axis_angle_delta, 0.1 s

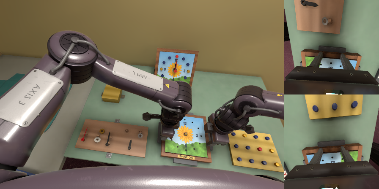R 313 -297 40, 0 -2 -100, -99 13 -1, 60. L 339 -101 40, 0 2 -100, 99 -13 0, 60. Base. Head 0 56. Camera 125 -3 658, 56 0 -83, 0 -100 0

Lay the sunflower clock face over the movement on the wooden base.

right position: 0.0 -0.1 -0.1; rotation: 1.00 -0.02 -0.02 1.3; gripper: 6.0
left position: -0.1 -0.1 0.1; rotation: -1.00 -0.01 -0.09 1.4
base: 0.0 0.0 0.0
